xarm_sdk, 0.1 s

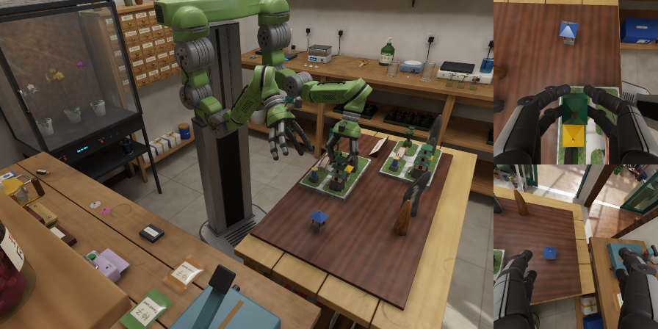R 588 -163 300, 69 -13 -71, 20 -91 36, 126, tips 18 -74 147, 18 74 147, -18 74 147, -18 -74 147. L 586 73 165, 13 -41 -90, -95 -30 0, 18, tips 18 19 146, 18 -16 145, -18 -22 146, -18 20 146. Base. Camera 1168 -742 793, -69 48 -55, 60 80 -5
right.set_servo_cartesian([587.8, -162.6, 300.1, 153.3, -37.5, 29.1])
right.set_gripper_position(850)
right.move_thumb(18.4, -73.9, 146.7)
right.move_index(18.4, 73.7, 146.7)
right.move_middle(-18.4, 73.7, 146.7)
right.move_ring(-18.4, -73.7, 146.7)
left.set_servo_cartesian([586.1, 73.5, 165.3, -179.9, -25.3, -72.8])
left.set_gripper_position(124)
left.move_thumb(18.5, 18.8, 146.0)
left.move_index(18.4, -15.7, 145.4)
left.move_middle(-18.4, -21.5, 146.0)
left.move_ring(-18.4, 20.2, 145.9)
base.move(0.0, 0.0, 0.0)

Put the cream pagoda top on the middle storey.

right.set_servo_cartesian([587.5, -162.9, 300.2, 153.3, -37.5, 29.2])
right.move_thumb(18.4, -73.8, 146.7)
right.move_index(18.4, 73.6, 146.7)
right.move_middle(-18.4, 73.6, 146.7)
right.move_ring(-18.4, -73.6, 146.7)
left.set_servo_cartesian([586.1, 73.3, 165.3, -179.9, -25.4, -72.8])
left.set_gripper_position(321)
left.move_thumb(18.5, 31.8, 146.0)
left.move_index(18.4, -32.5, 146.2)
left.move_middle(-18.4, -32.2, 146.2)
left.move_ring(-18.4, 33.2, 145.9)
